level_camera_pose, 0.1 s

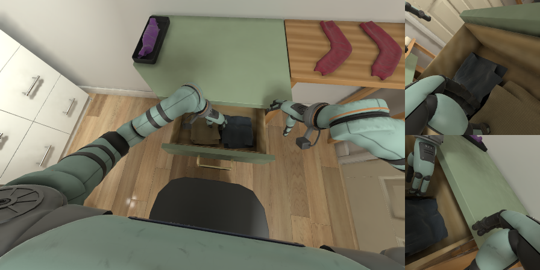R 234 418 194, 0 100 0, -36 0 93, 81, tips 13 -10 104, 18 88 105, 3 88 105. L 34 530 224, -2 100 0, -99 -2 12, 24, tips 13 -21 104, 18 -58 105, 3 -58 105. Base. Camera 1201, -4 94 33, 100 4 0
R558604298500600500464500593081t500500500i500500500m500500500 L509633306498600500401498512024t500500500i500500500m500500500 B500500500

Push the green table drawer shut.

Ri500501500 L507629306499600500401499512024i500499500m500501500
